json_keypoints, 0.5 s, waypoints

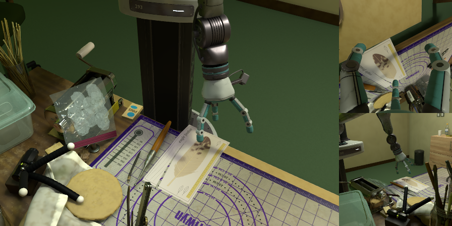R 428 254 57, 33 22 -92, 88 29 39, 119, tips 0 -67 123, 57 33 123, -57 33 123. Camera 988 254 618, -71 -16 -68, -22 98 0
{"arm": {"points": [388.6, 227.0, 166.9, 367.0, 234.0, 30.0, 489.1, 274.1, 83.7], "thumb": [0.0, -67.0, 123.1], "index": [57.4, 33.2, 123.0], "middle": [-57.4, 33.2, 123.0]}}

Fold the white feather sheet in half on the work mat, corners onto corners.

{"arm": {"points": [397.8, 223.3, 119.7, 376.1, 227.3, -17.3, 497.8, 269.8, 35.5], "thumb": [0.0, -67.1, 123.1], "index": [57.5, 33.7, 122.9], "middle": [-57.5, 33.7, 122.9]}}
